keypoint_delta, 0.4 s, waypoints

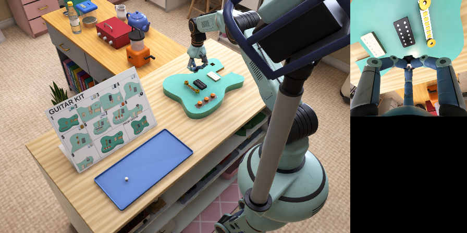R 116 988 1243, 0 100 0, -98 0 17, 10, tips 0 -12 131, 12 6 132, -11 6 131. Base. Camera 1105, 1 74 68, 100 -1 0

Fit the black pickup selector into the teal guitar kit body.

R527499556490500505509500499t500504498i493496496m506496496 B500500500
